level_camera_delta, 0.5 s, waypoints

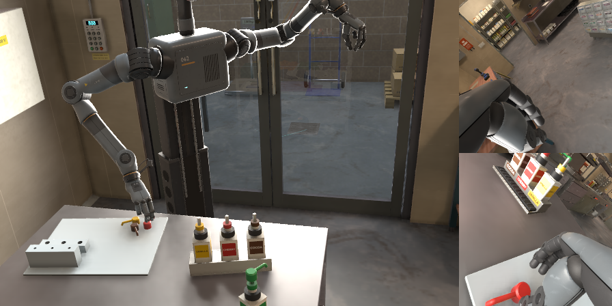R -384 967 1523, 1 100 1, 46 0 -89, 45, tips 17 16 124, 26 77 125, 6 77 125, -13 40 67. L 463 475 1894, 0 100 0, -87 0 49, 5, tips 17 -36 124, 24 -57 125, 6 -57 125, -13 -40 67. Base. Camera 1906, -3 43 90, 100 7 0

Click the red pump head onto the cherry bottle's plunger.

R496504502500500500499t500500500i500499500m500500500r500500500 L501501499500500500501t500500500i500500500m500500500r500500500 B500500500
